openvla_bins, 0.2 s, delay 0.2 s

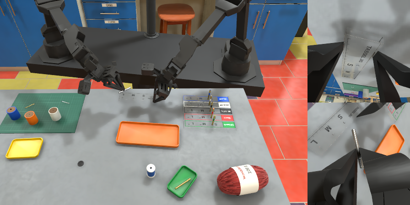R -125 -52 902, 63 59 50, 63 0 -78, 4. L 4 -25 1000, -44 60 67, -8 71 -70, 45. Camera 715, 0 -70 -72

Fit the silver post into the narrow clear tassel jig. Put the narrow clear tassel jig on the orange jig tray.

127 121 122 91 100 92 0 128 128 128 128 128 128 132
